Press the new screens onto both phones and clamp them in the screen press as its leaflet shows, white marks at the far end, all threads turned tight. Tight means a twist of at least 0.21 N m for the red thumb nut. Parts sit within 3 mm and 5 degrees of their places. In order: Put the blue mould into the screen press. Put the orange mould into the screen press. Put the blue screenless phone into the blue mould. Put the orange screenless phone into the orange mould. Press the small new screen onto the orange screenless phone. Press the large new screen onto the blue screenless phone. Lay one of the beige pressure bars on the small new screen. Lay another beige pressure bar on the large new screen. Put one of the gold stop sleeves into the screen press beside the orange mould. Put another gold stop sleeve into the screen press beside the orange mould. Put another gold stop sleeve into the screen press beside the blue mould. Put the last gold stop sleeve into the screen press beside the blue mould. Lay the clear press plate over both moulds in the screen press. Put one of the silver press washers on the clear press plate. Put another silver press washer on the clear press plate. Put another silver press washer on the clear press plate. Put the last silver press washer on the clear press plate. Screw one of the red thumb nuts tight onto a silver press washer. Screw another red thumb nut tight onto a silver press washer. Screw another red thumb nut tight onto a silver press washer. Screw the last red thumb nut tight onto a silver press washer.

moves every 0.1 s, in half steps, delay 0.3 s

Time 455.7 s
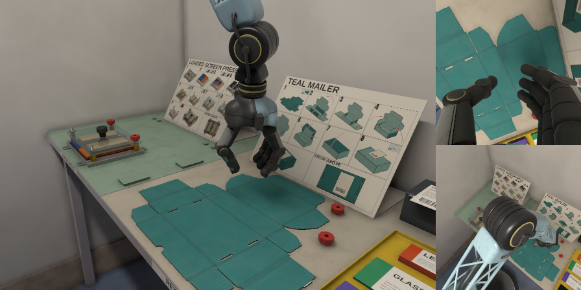C521 R526579420500599516596495529042t500466676i530532678m500531678r470531678e466414408

R607528404506456501500
R582550426504466499500
R552560452504478499500
R525550479502490498500
R509528492
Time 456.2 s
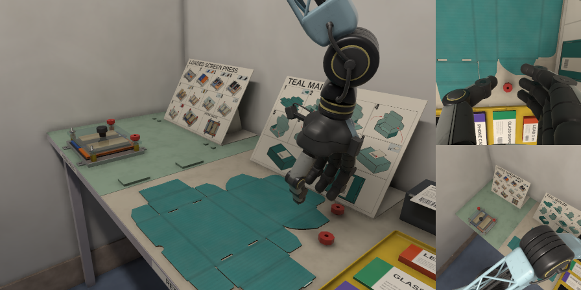C521 R555583393491598519577494564042t500466676i530532678m500531678r470531678e485432388

R500510502500500498500
hold
hold
hold
hold
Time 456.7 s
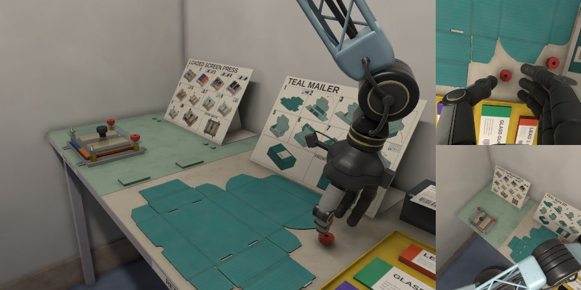C521 R560592389490598520572493569042t500466676i530532678m500531678r470531678e488439384

hold
R496510499500498500500
R494520499500496500500
R494530499
R498532500500498500500
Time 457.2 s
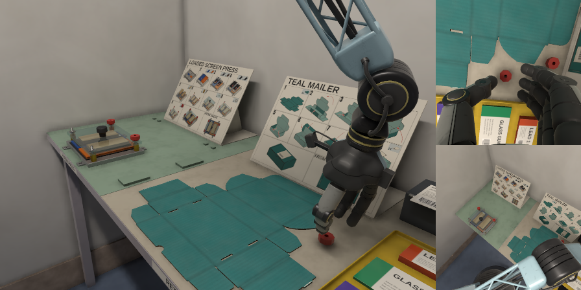C521 R560592389490598520572493569042t500466676i530532678m500531678r470531678e488439384

R498530500
R500526500
R500518500
R498512500
R498506500
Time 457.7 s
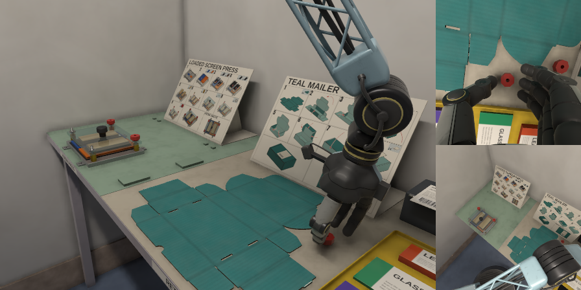C521 R559599389489598519570493571042t500466676i530532678m500531678r470531678e490445384

hold
hold
Rt500503500i500497500m500497500r500497500
Rt500507500i500494500m500493500r500493500
Rt500510500i500491500m500490500r500490500
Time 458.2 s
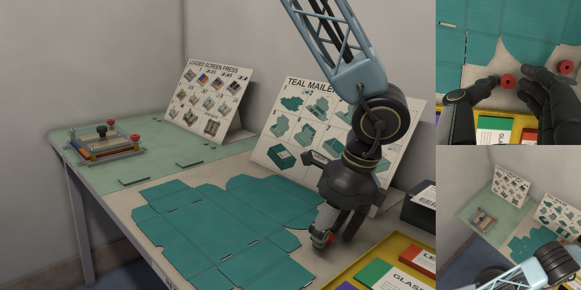C521 R559601389490598520570493571042t500466676i530532678m500531678r470531678e490446383

Rt500502500i500500501m500499500r500498500
Rt500505498i500498499m500498499r500496499
Rt500508498i500496499m500496499r500495499
R500498500t500510497i500494499m500494499r500493499
R498492500500498500500
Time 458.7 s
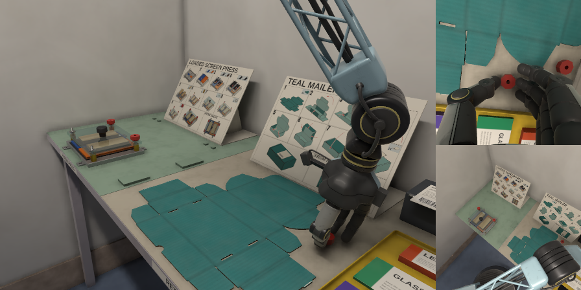C521 R559601389490598520570493571029t500473676i530526678m500525678r470527678e490446383

R487478508500492500500i500497499m500493498r500496499
R471460517500482500500t500504500i500498500m500491498
R438440540500462500500t500500501i500500501m500493498r500501500e469430532
R407430557500444500500i500501501
R380428578498430500500t500502499i500499500m500497499r500500501
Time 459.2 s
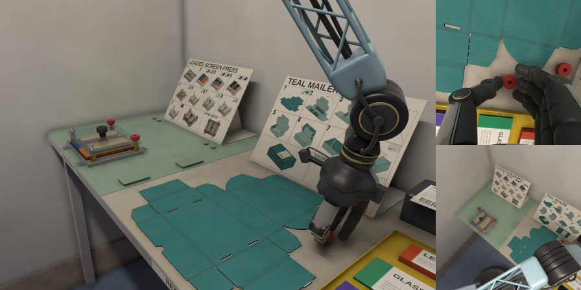C521 R556597390489598519566493575024t500478674i530520677m500526678r470520677e489441384

R365436585498424500500t500504499m500499500r500498500
R356452591498422502500t500498501i500500501m500501501r500500501
R355468589498422502500t500500501i500499500
R355484589498422502500t500497501i500501500e435452568
R359494588498424502500t500498501e436464572
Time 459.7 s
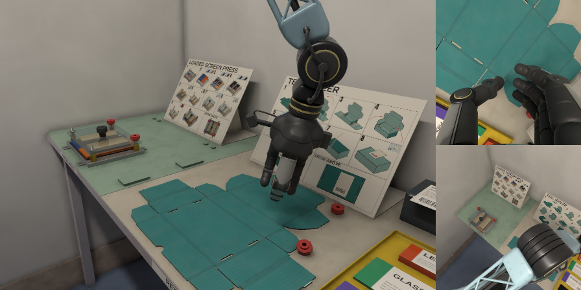C521 R523581410481598509507493599016t500480675i530520678m500520677r470520678e475418396

R407500557498450502500e458482550
R462500525
R500500498
hold
hold
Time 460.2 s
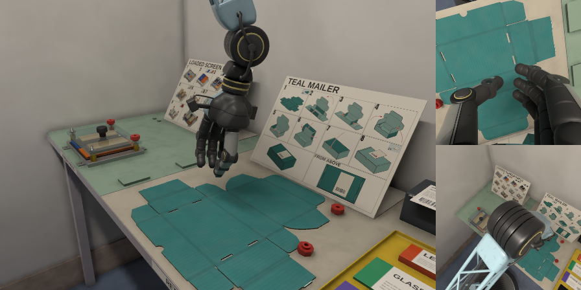C521 R500579424479598499465494594019t500478676i530521678m500520678r470521678e463410409

hold
hold
R500500500t500498501i500502501m500502501r500502501
Rt500487504i500520505m500514504r500517504
Rt500461507i500551505m500535506r500546505
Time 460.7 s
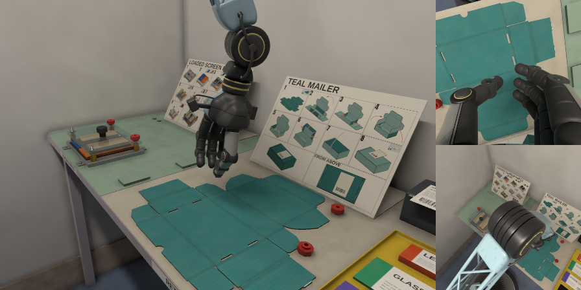C521 R501579424478598499466493594019t500478676i530521678m500520678r470521678e463410409

Rt500446504i500582491m500557502r500576494
Rt500446498i500581477m500556497r500584476
Rt500461494i500554476m500538494r500560474
Ri500525483
Rt500489496i500511491r500512491
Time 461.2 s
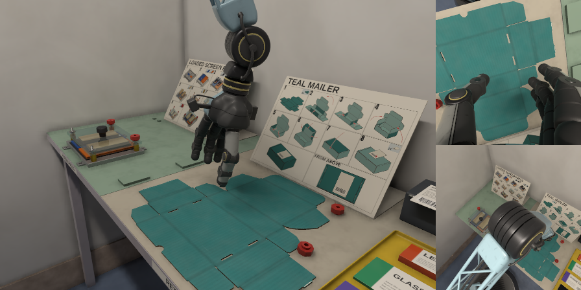C521 R501579424478598499466493594118t500431683i530597676m500573683r470592677e463410409

Rt500492497r500505496
R500496500t500498498m500499500
R500488500t500504499m500495500
R500478500t500509499m500492499
R498470500t500510499m500490499
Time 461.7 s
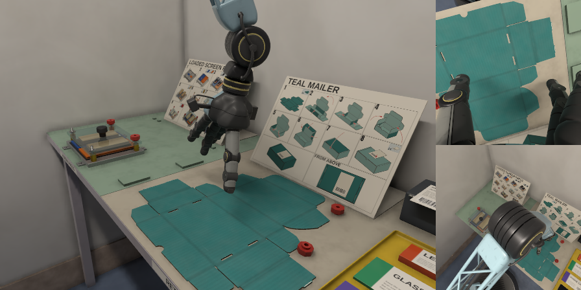C521 R501579424478598499466493594152t500409677i530625657m500589679r470625657e463410409

R498470500t500510499m500490499
R500480500500504498500t500509500m500490500
R500492498501516494500t500507500m500489500
R498498498503542485500t500506500m500489500
R496498499504568475500t500506499m500489500
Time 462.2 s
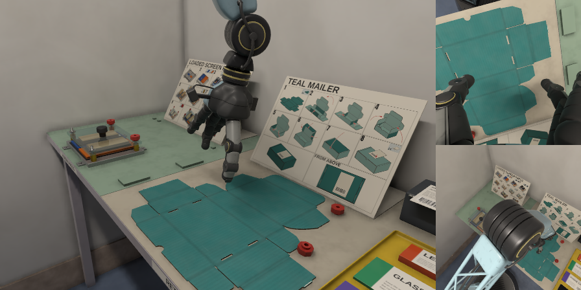C521 R500573424479598499468494595127t500423676i530625657m500573678r470625657e460405408

R494498499500586465500t500507499m500489500
R494500501495594462500t500508499m500488500
R501500496492584467500t500508500m500488500
R508500490489570473500t500509500m500488499
R528500473491552481500t500509500m500488494
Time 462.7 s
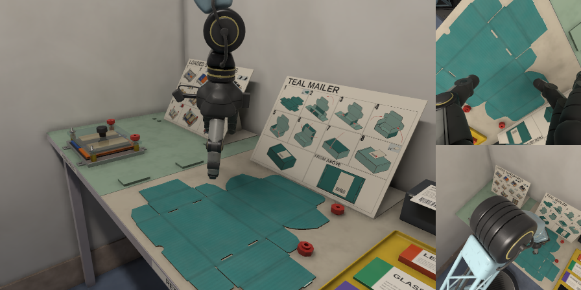C521 R500573424503600505523494597103t500432676i530625657m500558678r470625657e452399411

R556500449494532489500t500509500m500488489
R589500419495514495500t500509500m500489485
R612500397t500509500m500490488
R617500394t500509498m500491493
R618500389t500511493m500497497
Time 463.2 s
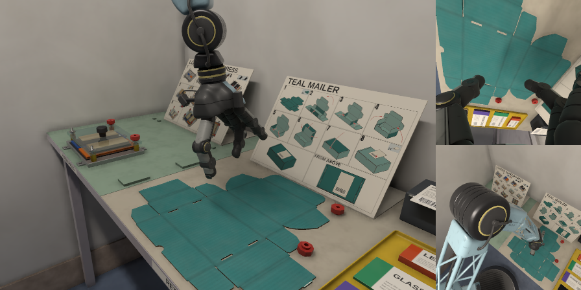C521 R511573414517598495559494580072t500443676i530625657m500538667r470625657e447402421

R615498392t500511488m500497499
R600500403t500511484
R578498425t500510488m500498500
R549498455t500509494m500498499
R523504480t500504503i500497502m500488495r500496504
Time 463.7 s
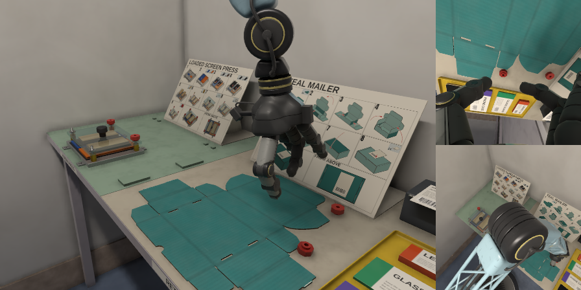C521 R540573388516598494559495581047t500460665i530625657m500530660r470625657e465408403

R507516495t500496503i500499500m500499500r500499500
R502536500t500498499i500501499m500502501
R500566500t500501497r500502498
R498588500i500501499
R498594500
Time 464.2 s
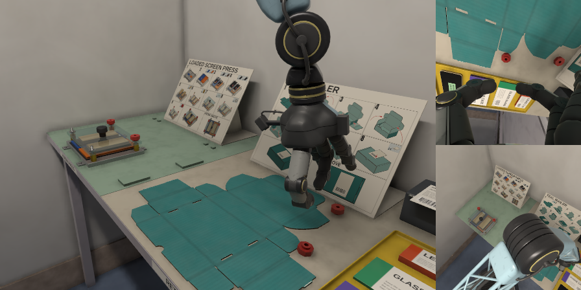C521 R547576381517598494559494580038t500464660i530623658m500526659r470623658e471413398

R498578500t500503499m500499500
R498550500502500498500t500502500m500501500
R500524500
hold
hold
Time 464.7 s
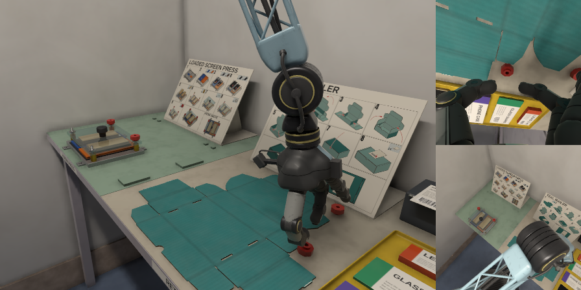C521 R546597381517598494559494580037t500468658i530624657m500529660r470625657e479427396

hold
hold
R498510502
R499522504500502500500
R499532504
R498532502
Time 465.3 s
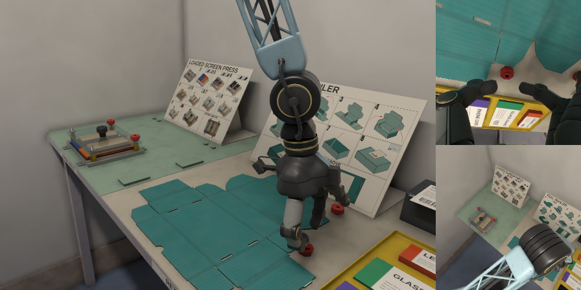C521 R546597381518598495559494580038t500468658i530624657m500529660r470625657e480428395

R498532500
R498528500
R500520500
R500512500
R500506500
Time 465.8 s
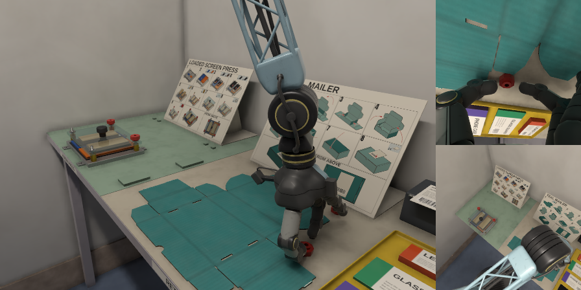C521 R546605382517598494560494580038t500468658i530624657m500529660r470625657e483434395

R500506500500500500500
hold
hold
Rt500501501m500499500
Rt500504501m500495500
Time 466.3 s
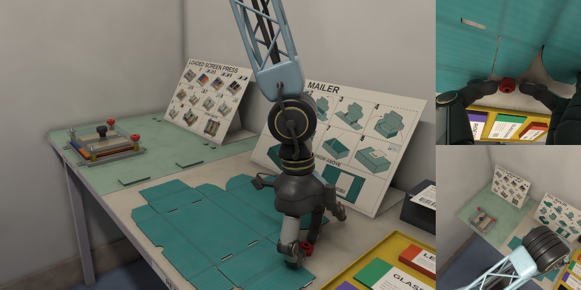C521 R546607382517598494560495580037t500469657i530624657m500529660r470625657e483435396

Rt500508501m500492500
Rt500503500m500497500
Ri500498502m500498499r500498502
Rt500502499i500496504m500495498r500493506
Rt500503499i500493506m500493497r500493506
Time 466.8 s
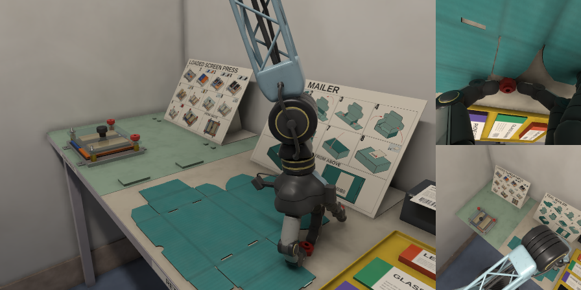C521 R546607382517598494560495580028t500473657i530624657m500524660r470625657e483436396

R498498500i500492506m500494498r500492506
R500494502t500504499i500492506m500494498r500492506
R500488500t500505499i500492506r500492506
R500484500i500492505m500495499r500492505
R500480500t500503499i500492505m500496499r500492505
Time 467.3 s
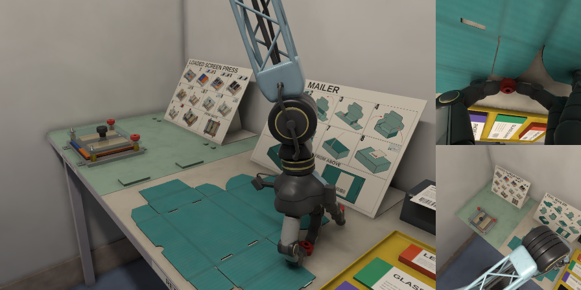C521 R546606382517598494560494580025t500474657i530618662m500522659r470616664e483435395

R500480500t500502500i500492505m500498500r500492505e490486512
R500476500i500495503m500497499e490484510
R498476500i500496503r500498501
R498482500i500500501r500501499
hold
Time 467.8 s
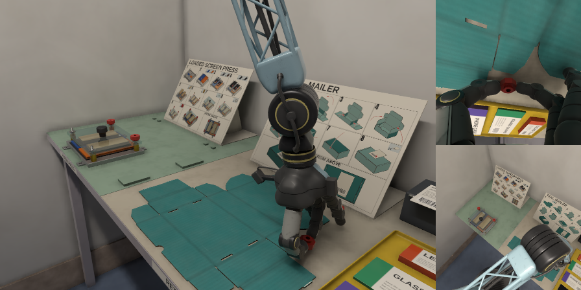C521 R546602382517598494560494580026t500474658i530606670m500523660r470604672e481431396

R500500500i500501499r500503498
hold
hold
R500496500
R498492500500498500500
R491482504503490504500
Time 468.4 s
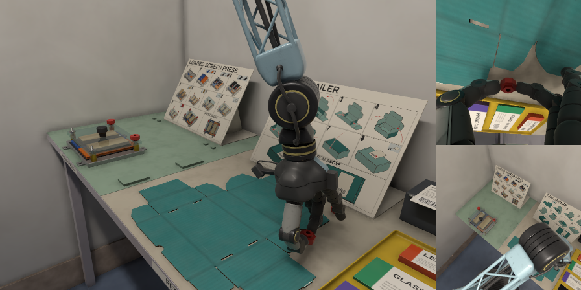C521 R546600382517598494560494580026t500474658i530606670m500523660r470606670e480430396

R477472508506476509500
R456460518509454517500t500502499i500501500
R434456528510436525500i500499501m500496498r500499501
R419458537510424531500t500503499i500496503m500495498r500496502
R408468543507418537500t500504498i500493504m500494497r500493504e493476483
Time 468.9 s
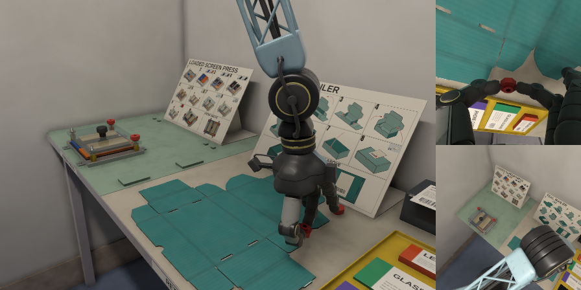C521 R541595384512599500546495589026t500474658i530607670m500523660r470606670e480423390

R405482546503416538500i500493504r500492504e493498518
R405492547497416539500m500493497r500493504e492512544
R403500550491416538500t500504498i500495502e486522572
R401502550484416535500t500505498m500492497r500496502
R402504552479416532500i500497501
